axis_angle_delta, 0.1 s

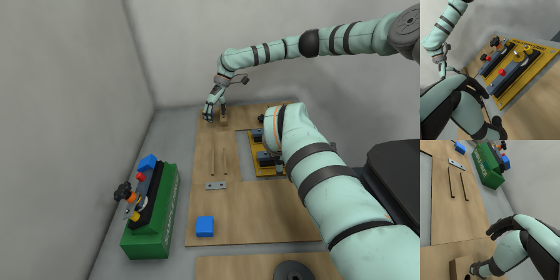R 573 -404 54, -1 1 -100, 76 65 -1, 53, tips 13 7 105, 20 72 105, 5 73 105. L 423 -78 100, 1 0 -100, -1 100 0, 23, tips 13 -14 90, 14 -63 91, 5 -37 62. Base. Camera 533 331 501, 9 -79 -60, -99 -2 -11

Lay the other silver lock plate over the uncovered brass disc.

right position: 2.5 -4.9 0.3; rotation: -0.03 -0.03 -1.00 23.8; gripper: 5.4; thumb: 0.0 -0.1 0.0; index: 0.0 0.0 0.0; middle: 0.0 0.0 0.0
left position: 6.3 -1.0 -2.9; rotation: 0.07 -0.93 0.36 1.4; gripper: 2.3; thumb: 0.0 -0.1 0.0; index: 0.0 0.0 0.0; middle: 0.0 0.1 -0.1
base: 0.0 0.0 0.0
